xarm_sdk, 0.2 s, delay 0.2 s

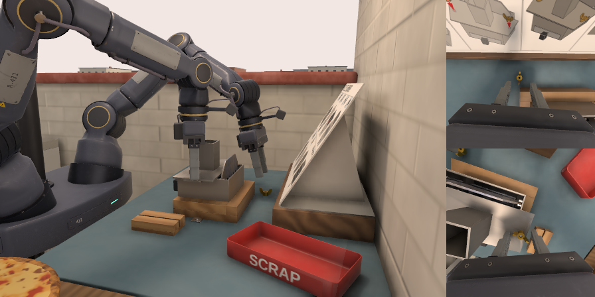R 444 2 952, 0 0 -100, 38 -93 0, 44. L 569 198 912, 25 -2 -97, -8 -100 0, 40. Camera 719 -690 1154, -28 94 -20, 96 29 1
right.set_servo_cartesian([444.4, 2.2, 951.8, -179.9, -0.1, 22.2])
right.set_gripper_position(341)
left.set_servo_cartesian([568.7, 198.2, 911.6, 179.8, -14.3, -4.3])
left.set_gripper_position(308)

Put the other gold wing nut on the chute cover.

right.set_servo_cartesian([444.7, 1.9, 951.7, -179.9, 0.0, 22.2])
right.set_gripper_position(0)
left.set_servo_cartesian([568.8, 198.2, 911.5, 179.8, -14.3, -4.3])
